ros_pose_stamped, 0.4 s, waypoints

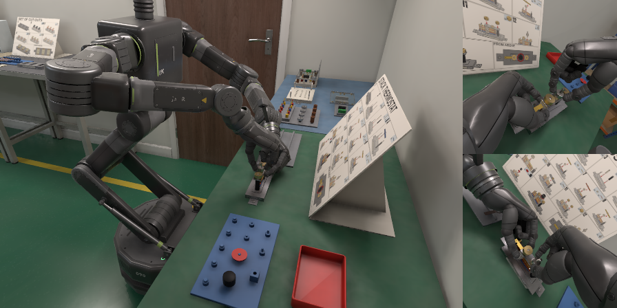R 511 -298 70, 0 0 -100, 91 42 0, 7, tips 15 30 124, 16 61 126, 6 44 73, -10 40 65, -21 39 59. L 513 -265 34, -32 -82 -47, -93 36 0, 6, tips 16 -32 125, 15 -61 125, 7 -44 66, -10 -42 58, -22 -41 53. Base. Camera 627 -962 491, -25 83 -50, 95 30 1
right_pose: {position: {x: 0.5106, y: -0.2976, z: 0.0704}, orientation: {x: -0.538, y: -0.843, z: 0.001, w: 0.001}}
right_gripper: {position: 0.0071}
right_thumb: {thumb_x: 0.0150, thumb_y: 0.0302, thumb_z: 0.1243}
right_index: {index_x: 0.0160, index_y: 0.0608, index_z: 0.1255}
right_middle: {middle_x: 0.0065, middle_y: 0.0437, middle_z: 0.0730}
right_ring: {ring_x: -0.0099, ring_y: 0.0403, ring_z: 0.0647}
right_little: {little_x: -0.0214, little_y: 0.0388, little_z: 0.0588}
left_pose: {position: {x: 0.5130, y: -0.2651, z: 0.0338}, orientation: {x: 0.485, y: -0.707, z: 0.293, w: 0.424}}
left_gripper: {position: 0.0057}
left_thumb: {thumb_x: 0.0156, thumb_y: -0.0320, thumb_z: 0.1246}
left_index: {index_x: 0.0154, index_y: -0.0612, index_z: 0.1251}
left_middle: {middle_x: 0.0067, middle_y: -0.0441, middle_z: 0.0656}
left_ring: {ring_x: -0.0099, ring_y: -0.0417, ring_z: 0.0584}
left_little: {little_x: -0.0216, little_y: -0.0409, little_z: 0.0532}
base: {forward: 0.0000, left: 0.0000, turn_left: 0.000}

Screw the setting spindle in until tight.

right_pose: {position: {x: 0.5109, y: -0.2979, z: 0.0692}, orientation: {x: -0.570, y: -0.822, z: 0.000, w: 0.001}}
right_gripper: {position: 0.0000}
right_thumb: {thumb_x: 0.0152, thumb_y: 0.0377, thumb_z: 0.1226}
right_index: {index_x: 0.0168, index_y: 0.0541, index_z: 0.1238}
right_middle: {middle_x: 0.0065, middle_y: 0.0438, middle_z: 0.0711}
right_ring: {ring_x: -0.0099, ring_y: 0.0404, ring_z: 0.0633}
right_little: {little_x: -0.0205, little_y: 0.0397, little_z: 0.0578}
left_pose: {position: {x: 0.5131, y: -0.2650, z: 0.0340}, orientation: {x: 0.484, y: -0.707, z: 0.292, w: 0.424}}
left_gripper: {position: 0.0000}
left_thumb: {thumb_x: 0.0159, thumb_y: -0.0379, thumb_z: 0.1234}
left_index: {index_x: 0.0156, index_y: -0.0566, index_z: 0.1239}
left_middle: {middle_x: 0.0067, middle_y: -0.0441, middle_z: 0.0657}
left_ring: {ring_x: -0.0100, ring_y: -0.0416, ring_z: 0.0583}
left_little: {little_x: -0.0214, little_y: -0.0409, little_z: 0.0533}
base: {forward: -0.0001, left: 0.0001, turn_left: 0.000}
